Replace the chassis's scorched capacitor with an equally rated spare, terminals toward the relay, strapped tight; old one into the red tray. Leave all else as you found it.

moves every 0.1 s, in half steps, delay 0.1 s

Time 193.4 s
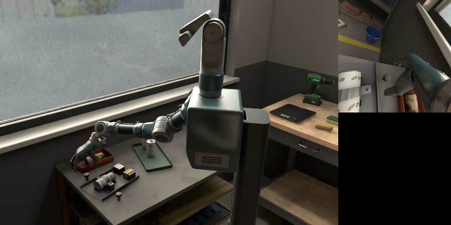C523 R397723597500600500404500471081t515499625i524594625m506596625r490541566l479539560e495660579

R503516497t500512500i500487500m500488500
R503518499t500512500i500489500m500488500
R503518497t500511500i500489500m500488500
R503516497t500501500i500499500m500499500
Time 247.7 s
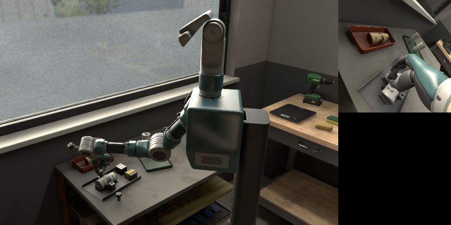C523 R416724591500600500532500595025t510526624i525565626m506568626r490543556l478542551e492671558

Rr500499504l500498504
Rr500499503l501498506
Rt501500500r500498504
Rt501500500l501500504
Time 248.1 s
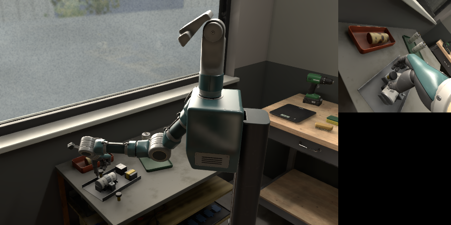C523 R416724591500600500532500595038t514520625i524573626m506573626r490541561l478539556e492671558

Rr500499503l500500502
hold
Rr500501501
Rr500501501
hold
R503498499r500500501
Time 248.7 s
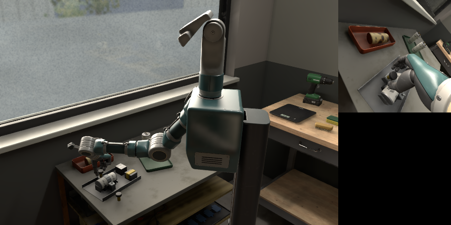C523 R416724591500600500532500595038t514520625i524573626m506573626r490540566l478539559e492671558

hold
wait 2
R503492497500492500500
R503486497500482500500
R503476499500466500500
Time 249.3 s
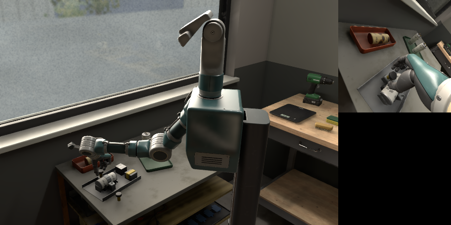C523 R416723591500600500528500596038t514520625i524573626m506573626r490540566l478539559e492671558

R503470497500452500500
R507470490500442500500
R514476481500436500500
R525492468500434500500e576508545
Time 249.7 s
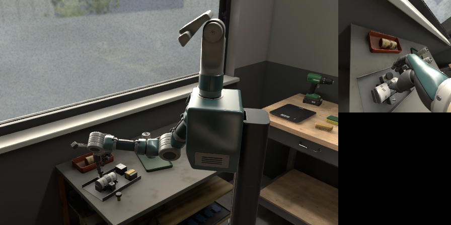C523 R417717590500600500491500600038t514520625i524573626m506573626r490540566l478539559e502674564

R533506456500434500500e582504545
R538514451500434500500
R538514451500434500500
R536516451498434499500
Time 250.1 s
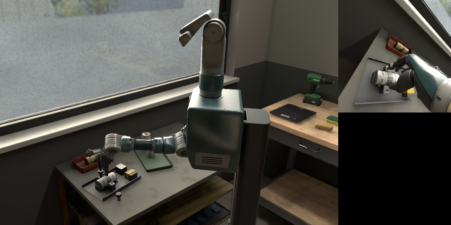C523 R424719582500600501444500583038t514520625i524573626m506573626r490540566l478539559e519675573

R536516453498434499500
R538516453498434499500
R538514453498434499500e548458555
R538514453498434499500e537452556
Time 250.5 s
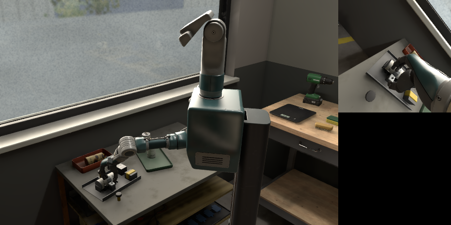C523 R432722572500600500411500546038t515520625i524573626m506573626r490540566l478539559e533671582

R537516455500436500500e526452550
R537516455500440500500
R533512460498446499500
R524508470498460499500
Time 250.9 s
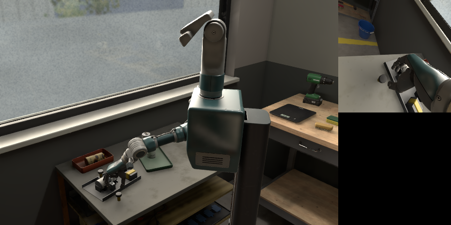C523 R440725562500600501400500501038t515520625i524573626m506573626r490540566l478539559e539661593

R514506481498476499500
R507502490500488500500
R503500497
hold
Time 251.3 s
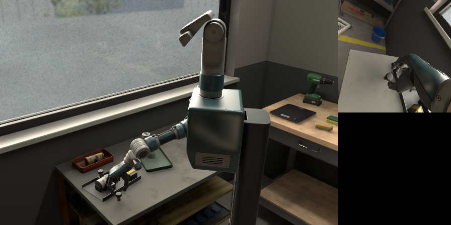C523 R443726559500600500401500484038t515520625i524573626m506573626r490540566l478539559e540656597

hold
hold
R501510498
R503522497
R503526497
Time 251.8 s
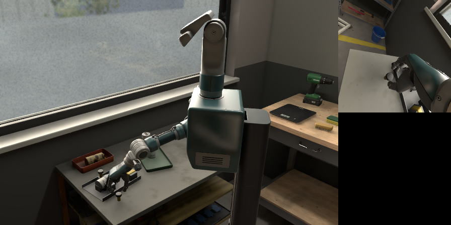C523 R443728559500600500401500484038t515520625i524573626m506573626r490540566l478539559e539657596

R503524497
R501514496
hold
hold
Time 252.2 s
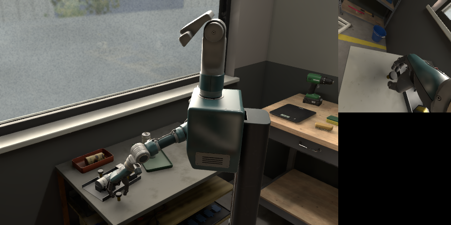C523 R443732558500600500401500484038t515520625i524573626m506573626r490540566l478539559e539659595

hold
Rt500507500i500494500m500493500
Rt500512500i500488500m500488500
Rt501503499i500498499m500498499
Rt501507498i500496499m500496498r500500499l501500499
Rt501511497i499496499m500495498r500500497l501500497
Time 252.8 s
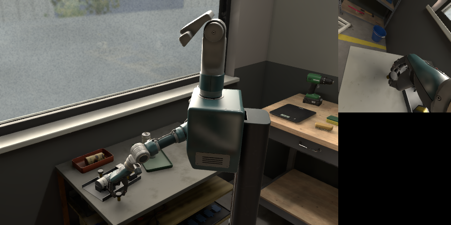C523 R443732558500600500401500484025t515527624i524566625m506567625r490540566l478539559e539659595

Rt501514497i499493499m500493498
R503494499500498500500t501512497r500500497l501500497
R503484499500496500500m499494498r500500497l501501497
R501476498500484500500r500500497
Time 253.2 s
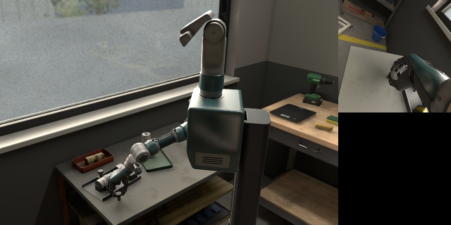C523 R443731559500600500401500483020t515530624i524565625m507565625r490540562l479539556e539659595

R501470496500466500500r500500497l500500498
R501464498500454500500r500500497l500500498
R502462501498446499500
R502460501498440499500
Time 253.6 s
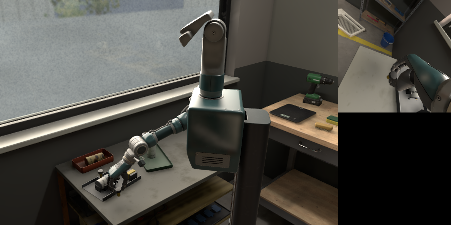C523 R443725558500600500409500458020t515530624i524565625m506565625r491540559l479540553e535650602

R500460500500438500500t500511497r499501498l500501499
R498462499501440498500
R497464503499440497500
R493466510498438499500r500502499l500501499
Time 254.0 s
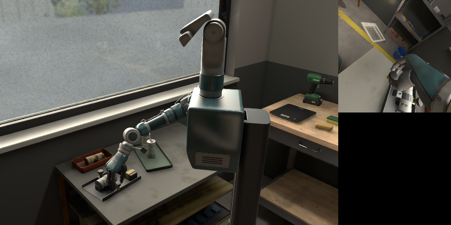C523 R443717559500600501437501422020t515530624i524565625m506565625r490540557l479541552e529640606

R488472517498438499500
R486480525500438500500
R479484533500438500500
R475488540501438498500
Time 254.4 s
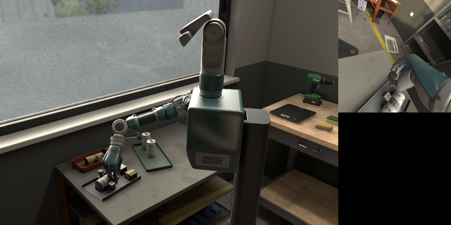C523 R440712564500600500479500402020t515530624i524565625m506565625r490542556l478541551e520642605

R473494546501440498500
R475498545500440500500
R480500538500438500500
R486504525503442499500
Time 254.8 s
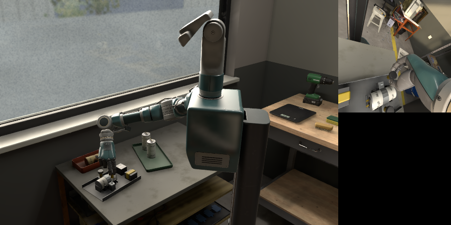C523 R433711574500600499524499403020t515530624i524565625m506565625r490542556l478541551e505644598

R494510513503448499500
R501512504503458499500
R502510501502472501500
R503504499502484501500
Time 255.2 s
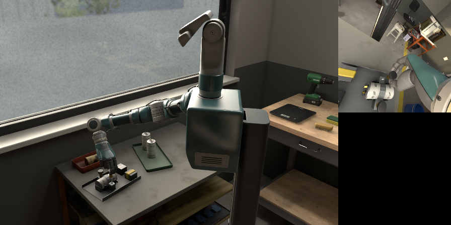C523 R431713577500600499556499417020t515530624i524565625m506565625r490542556l478541551e493643592

hold
hold
R501500498
R503504499
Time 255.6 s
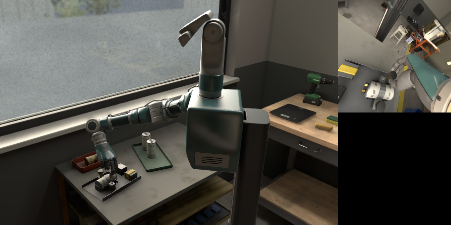C523 R432713577500600500560500420020t515530624i524565625m506565625r490542556l478541551e491643591

R504506501
R504508501
R504508501
R504508501
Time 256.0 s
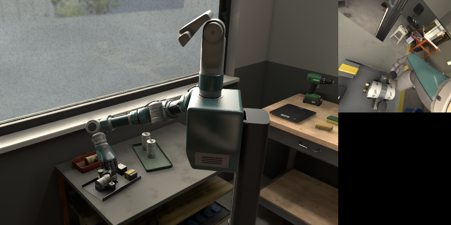C523 R432715578500600500560500420020t515530624i524565625m506565625r490542556l478541551e491644590

R504508501
R504508499
R503508499
R503508499
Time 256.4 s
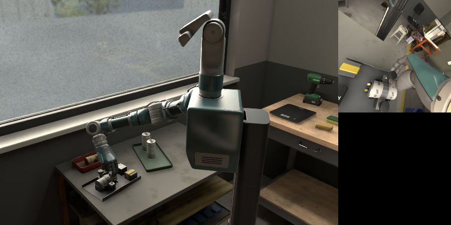C523 R432717578500600500560500420020t515530624i524565625m506565625r490542556l478541551e491645590

R503508497
R502508494
R502508494
R501508496
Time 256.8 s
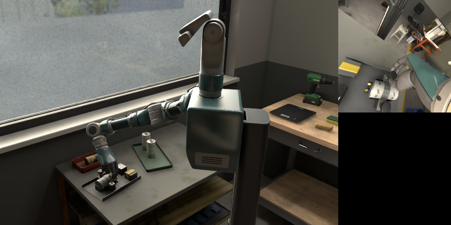C523 R432720578500600500560500420020t515530624i524565625m506565625r490542556l478541551e490645589

R503508499
R503508499
R503508497
R503510497
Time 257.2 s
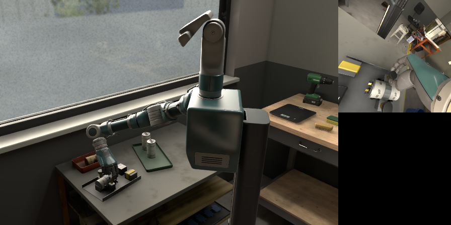C523 R432722578500600500560500420020t515530624i524565625m506565625r490542556l478541551e490646588

R503510499
R503496497
R503496497
hold
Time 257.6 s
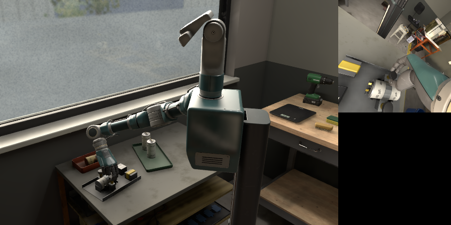C523 R432722578500600500560500420020t515529624i523564625m506565625r490542556l478541551e489646587

hold
hold
hold
R503498499500508500500
R503498499500518500500t501513497i499494498m500494498r500501499
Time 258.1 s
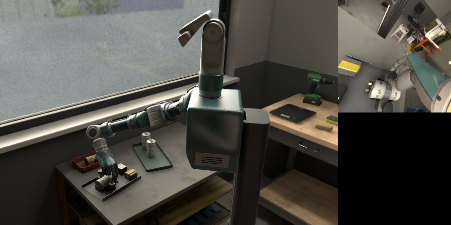C523 R432722578500600500560500420020t515529624i524564625m506565625r490542556l478541551e490646587

R503498497500534500500
R503500497502552501500
R503500497501576503500
R503500497501598503500
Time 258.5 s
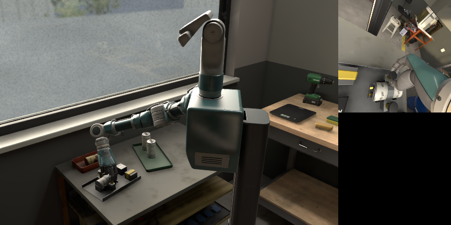C523 R432722578501600500538500408020t514530624i523564625m506565625r490543556l478541551e495648590

R503500499499610502500e601500546
R503500499499610502500
R503500497501602503500
R503500497501594503500
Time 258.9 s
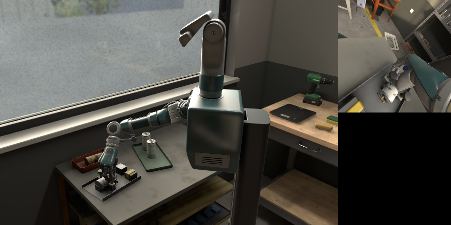C523 R432722578501600500463500407020t514530624i523564625m506565625r490543556l478541551e515648600

R503500499501586503500
R503500497501578503500
R502500494499570502500e539512496
R502500494499570502500e544548474
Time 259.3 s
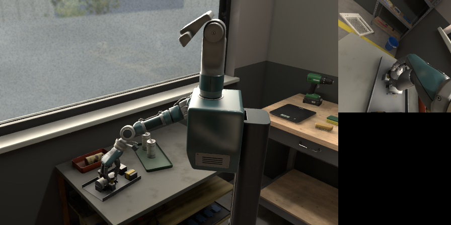C523 R433722578500600500414501449020t514530624i524565625m506565625r490543556l478541551e527644605

R502500494500574500500e543572455
R502500494502578501500
R500500494502588501500
R499500496502602501500t503512496m500492497
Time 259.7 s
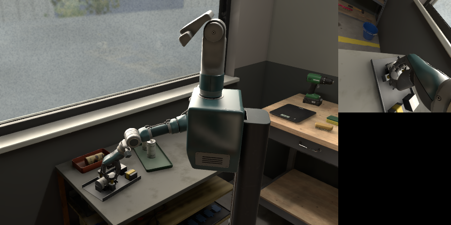C523 R433722578500600500400500500020t514530624i523564625m506566625r490543556l478541551e536656597

R501498498501610503500
R501498498502612501500
R501498498502614501500
R501498498502614501500e419546399
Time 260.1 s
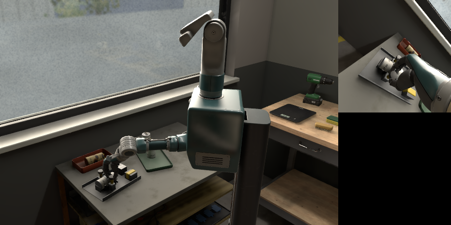C523 R433722578500600499429500571020t515530624i524565625m506565625r490543556l478541551e533675576

R501498498500612500500
R501498498500612500500
R501498496501586498500m500495498
R501498496501542498500
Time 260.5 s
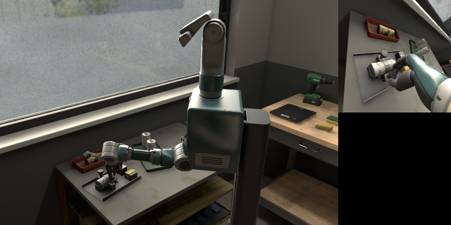C523 R432723578499600499506501600020t516529624i523564625m506564625r490543556l478541551e515682555

hold
hold
Rt501510498i499496499m500495499
R501498496501494498500t500503500i500499500m500498500
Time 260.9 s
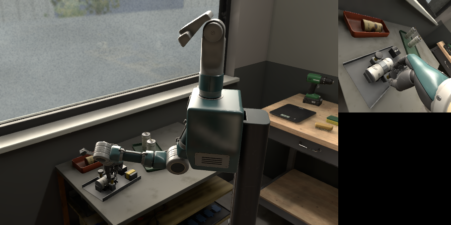C523 R432723578500600499525501597020t516529624i523564625m506565625r490543556l478541551e510682551

R501496496501486498500t500499500i500501500m500501500
R503496497500478500500t500499500i500501500
R503494497500466500500t499498499i500502499m500502499e530500530
R501494496500454500500t499498500i500502500m500503500
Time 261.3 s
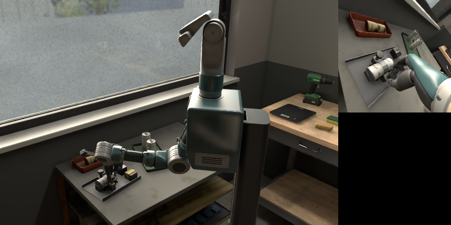C523 R432722578501600500516500599023t516528624i524566625m506566625r490543556l478541551e512682553

R501496498500428500500t500495500i500504500m500505500r500499501l500499501
R501496498500402500500r500499502l501497503e579480581
R503496497500390500500i500503500m500503500r500499505l500498505
R501498496498388499500t500498500r500499504
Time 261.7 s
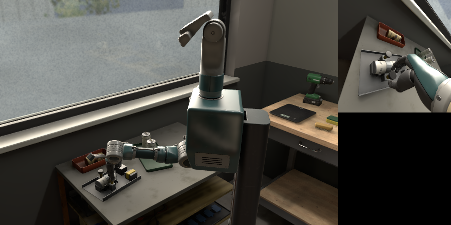C523 R432722578501600500464500593031t515524624i524570625m506570625r490542557l478540552e525680565

R501500496498388499500r500499507l500500503e556430608
R501498498498390499500
R501498498498398499500r500499504l501500502
R501498498497404501500
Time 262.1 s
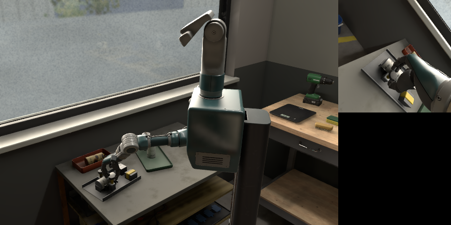C523 R433722577501600501407501536034t515522624i524571625m506572625r490540564l478539556e536667587

R500496500497412501500l500500502
R501496503498422499500l500500502
R501496503498428499500
R501498503498428499500
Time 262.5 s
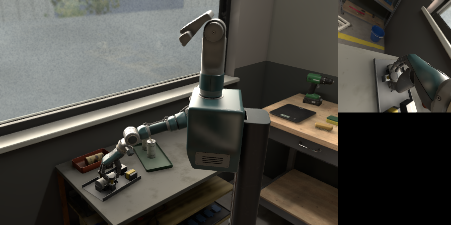C523 R433722577501600501404501471035t515522624i524571625m506572625r490540566l479539559e533650601

R499498502498426499500
R499496497497422501500
R499496496497410501500
R501498496498398499500
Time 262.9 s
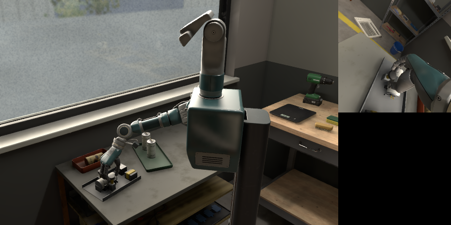C523 R432722578500600500434501425035t515522624i524571625m506572625r490540566l479539559e524649601

R501500496501392498500
R499500497501388498500
R501502498501388498500e387482454
R501502496501390498500
